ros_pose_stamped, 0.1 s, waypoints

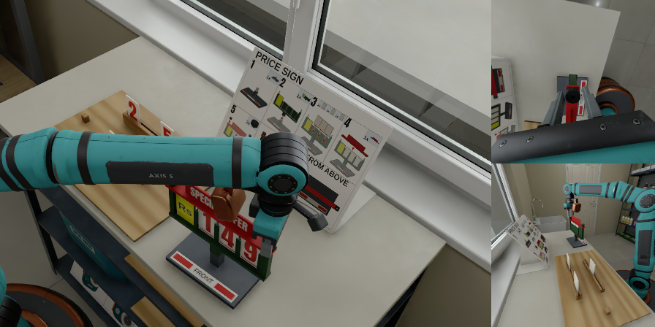R 481 -525 1076, 0 0 -100, -94 -34 0, 34. Camera -50 -855 1954, 54 42 -73, 66 -75 6
pose: {position: {x: 0.4810, y: -0.5245, z: 1.0760}, orientation: {x: -0.817, y: 0.576, z: 0.000, w: 0.001}}
gripper: {position: 0.0337}

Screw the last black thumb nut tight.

pose: {position: {x: 0.4808, y: -0.5238, z: 1.0764}, orientation: {x: -0.814, y: 0.580, z: 0.000, w: 0.000}}
gripper: {position: 0.0000}
